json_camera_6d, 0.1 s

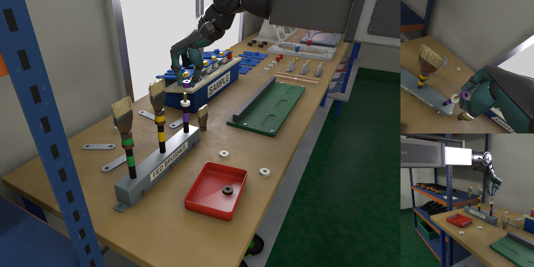R -35 -134 729, 1 85 53, -87 -25 42, 15, tips 15 31 122, 24 61 123, 6 62 123, -8 29 64, -17 31 57. Camera 480, 0 -85 -53
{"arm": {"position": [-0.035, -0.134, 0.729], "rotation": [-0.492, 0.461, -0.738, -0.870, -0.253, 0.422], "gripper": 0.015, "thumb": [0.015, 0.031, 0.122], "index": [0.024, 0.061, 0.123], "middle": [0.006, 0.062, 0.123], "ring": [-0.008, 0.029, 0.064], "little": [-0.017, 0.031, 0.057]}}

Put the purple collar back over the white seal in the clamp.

{"arm": {"position": [-0.039, -0.127, 0.736], "rotation": [-0.492, 0.460, -0.739, -0.870, -0.257, 0.419], "gripper": 0.000, "thumb": [0.015, 0.037, 0.120], "index": [0.024, 0.059, 0.122], "middle": [0.006, 0.057, 0.121], "ring": [-0.008, 0.029, 0.063], "little": [-0.016, 0.031, 0.058]}}
